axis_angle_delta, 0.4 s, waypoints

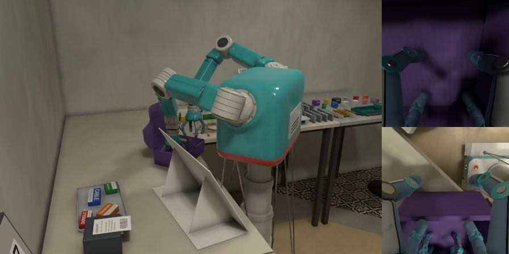R 419 -194 907, 0 2 -100, -70 71 2, 79, tips 0 -46 123, 46 0 123, 0 46 122, -45 0 122. L 430 -7 836, 1 0 -100, -69 73 -1, 74, tips 0 44 123, 43 0 124, 0 -43 123, -43 0 124. Base. Camera -364 1275 1538, 45 -83 -34, -88 -47 -1

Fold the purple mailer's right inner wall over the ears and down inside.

right position: 0.1 -0.2 -1.0; rotation: -0.98 0.09 -0.18 1.2; gripper: 7.9; thumb: 0.0 0.0 0.0; index: 0.0 0.0 0.0; middle: 0.0 0.0 0.1; ring: -0.1 0.0 0.1
left position: -1.1 -0.1 0.2; rotation: 0.02 0.18 0.98 2.0; gripper: 12.6; thumb: 0.0 3.4 -0.2; index: 3.3 0.0 -0.1; middle: 0.0 -2.9 -0.1; ring: -4.4 0.0 -0.8
base: 0.0 0.0 0.0
